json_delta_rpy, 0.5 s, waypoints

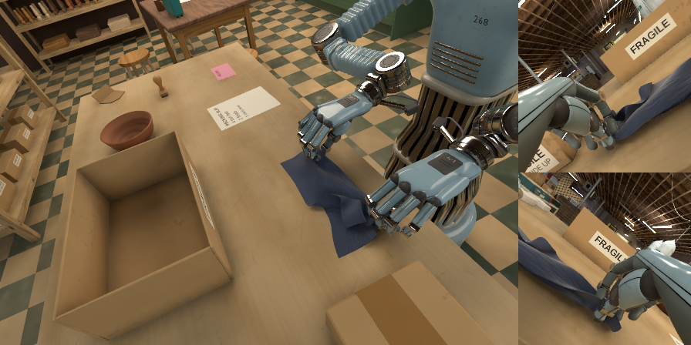R 588 86 21, 34 2 -94, 94 6 34, 2, tips 16 78 126, 24 99 127, 6 94 127, -11 92 122, -28 95 106. L 578 300 24, 34 2 -94, -94 -6 -35, 0, tips 15 -78 125, 26 -91 128, 6 -88 126, -11 -90 122, -28 -93 106. Camera 829 496 481, -14 -68 -72, -91 38 -18

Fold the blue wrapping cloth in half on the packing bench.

{"right": {"position": {"x": 8.9, "y": 0.3, "z": 30.0}, "rotation": {"roll": 0.1, "pitch": -3.3, "yaw": 0.0}, "grip": 0.00, "thumb": {"thumb_x": 1.1, "thumb_y": 7.3, "thumb_z": -2.5}, "index": {"index_x": -0.4, "index_y": -2.8, "index_z": -0.5}, "middle": {"middle_x": -0.2, "middle_y": -4.2, "middle_z": -0.7}, "ring": {"ring_x": 0.0, "ring_y": -0.1, "ring_z": 0.1}, "little": {"little_x": 0.1, "little_y": -0.1, "little_z": 0.0}}, "left": {"position": {"x": 8.1, "y": 0.1, "z": 29.1}, "rotation": {"roll": -0.1, "pitch": -3.0, "yaw": 0.1}, "thumb": {"thumb_x": 1.6, "thumb_y": -6.1, "thumb_z": -1.5}, "index": {"index_x": -2.4, "index_y": 6.8, "index_z": -2.1}, "middle": {"middle_x": -0.2, "middle_y": 0.2, "middle_z": 0.0}, "ring": {"ring_x": 0.0, "ring_y": -0.6, "ring_z": 0.1}, "little": {"little_x": 0.1, "little_y": 0.2, "little_z": -0.1}}}
